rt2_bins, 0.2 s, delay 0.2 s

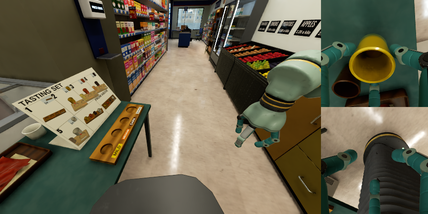R 311 -328 199, 0 0 -100, -100 9 0, 60, tips 0 -38 147, 33 19 147, -33 19 146. L -69 838 81, 0 2 -100, 6 100 2, 54, tips 0 33 147, 32 -20 147, -30 -17 146. Base. Head -5 38. Camera 107 -5 523, 78 -7 -62, -9 -100 0

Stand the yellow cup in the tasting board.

0 128 128 128 128 128 128 148 128 128 128 128 128 128 128 128 128 150 101 134 128 128 102 185 128 128 128 128 128 128 128 128 128 128 128 128 128 128
